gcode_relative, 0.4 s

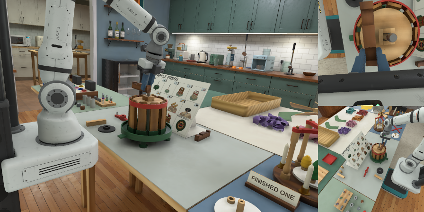R 400 -58 255, -3 26 -96, 100 2 -2, 21. Base. Camera -151 -797 428, 63 73 -26, 77 -63 7

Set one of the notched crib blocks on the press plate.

G91 G1 X2.8 Y-2.7 Z-16.7 A0.0 B-0.3 C-0.2 S11.4
